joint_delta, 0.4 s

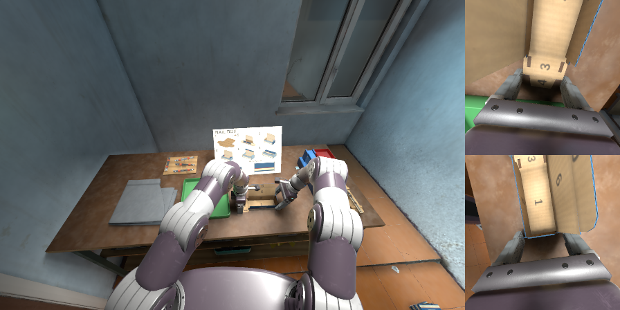R joints 15 64 12 73 34 45 43, 514 -222 45, -3 42 -91, 100 7 1, 77. L joints -26 72 1 74 0 32 119, 501 -24 12, 0 0 -100, -100 -6 0, 77. Torso joints 782. Base. Camera 25 1 843, 72 2 -69, 3 -100 0

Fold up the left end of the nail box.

R499500500501498498502498 L466509482466402581612498 B500500500
